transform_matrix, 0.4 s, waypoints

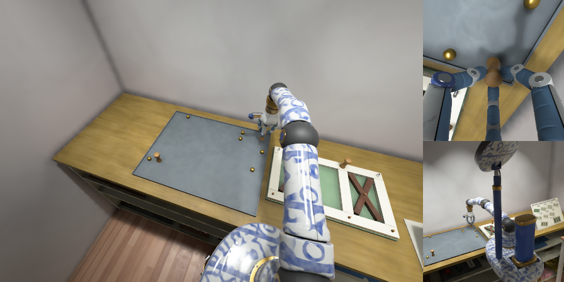R 694 120 77, 0 0 -100, 99 -15 0, 22, tips 0 -19 146, 16 9 146, -17 9 146. Base. Camera 12 176 773, 60 21 -78, 33 -94 0
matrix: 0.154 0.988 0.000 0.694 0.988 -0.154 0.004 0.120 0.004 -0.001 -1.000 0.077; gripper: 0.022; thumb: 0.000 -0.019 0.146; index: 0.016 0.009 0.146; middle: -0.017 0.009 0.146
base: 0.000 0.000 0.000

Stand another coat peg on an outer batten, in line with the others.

matrix: -0.248 0.969 0.005 0.685 0.969 0.248 -0.003 0.053 -0.004 0.004 -1.000 0.135; gripper: 0.007; thumb: 0.000 -0.010 0.141; index: 0.004 0.003 0.140; middle: -0.004 0.003 0.139
